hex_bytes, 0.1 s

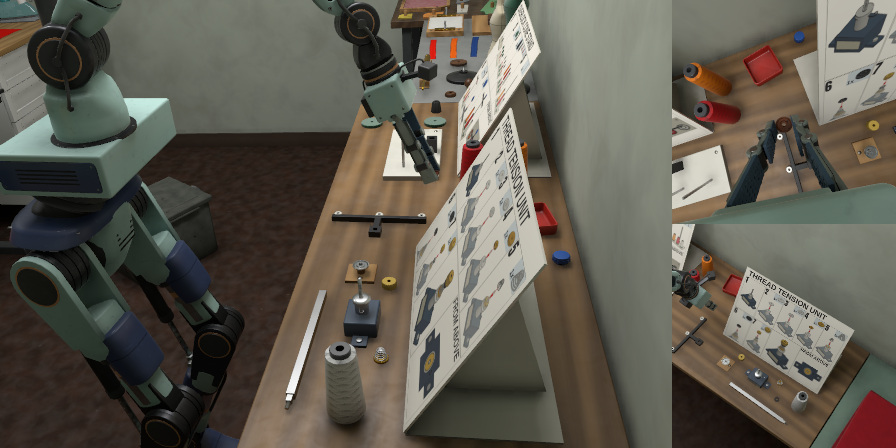R 120 526 1045, 39 92 -10, -24 0 -97, 27. Base. Camera 654, -4 52 86, 100 8 0

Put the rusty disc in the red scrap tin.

8F979F8697CA802871E03800800800
